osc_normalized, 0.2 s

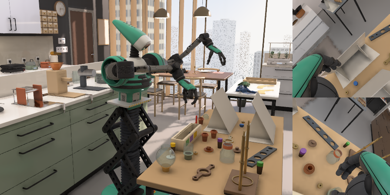R 480 -56 1084, -1 -1 -100, 100 5 -1, 30, tips 15 24 124, 23 69 125, 6 69 125, -10 40 66, -21 39 60. L 415 457 1266, 0 0 -100, -100 0 0, 96, tips 15 12 123, 21 -106 124, 4 -106 125, -13 -107 122, -28 -104 102. Base. Camera 1243 -1531 1470, -58 79 -21, 81 59 0

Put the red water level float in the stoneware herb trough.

[0.000, 0.000, 0.000, 0.000, 0.000, 0.000, 0.37, 0.000, 0.000, 0.000, 0.000, 0.000, 0.000, 0.000, 0.000, 0.000, 0.000, 0.000, 0.000, 0.000, 0.000, 0.000, 0.000, 0.000, 0.000, 0.000, 0.000, 0.000, -1.00, 0.000, 0.000, 0.000, 0.000, 0.000, 0.000, 0.000, 0.000, 0.000, 0.000, 0.000, 0.000, 0.000, 0.000, 0.000, 0.000, -0.028, 0.049]
